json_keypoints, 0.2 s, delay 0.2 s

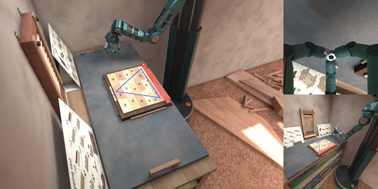R 398 -381 109, 18 -17 -97, 59 80 -3, 14, tips 0 -16 135, 14 8 135, -12 7 135. Base. Camera 1297 396 872, -60 -34 -72, -50 87 1
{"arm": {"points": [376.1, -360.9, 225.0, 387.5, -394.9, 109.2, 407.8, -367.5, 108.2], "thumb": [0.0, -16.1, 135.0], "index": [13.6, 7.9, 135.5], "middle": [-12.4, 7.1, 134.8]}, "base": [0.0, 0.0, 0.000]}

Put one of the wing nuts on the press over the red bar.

{"arm": {"points": [414.6, -323.1, 220.4, 425.8, -344.5, 102.4, 435.8, -327.2, 101.9], "thumb": [0.0, -15.2, 134.6], "index": [9.9, 6.0, 133.5], "middle": [-10.2, 5.6, 133.5]}}
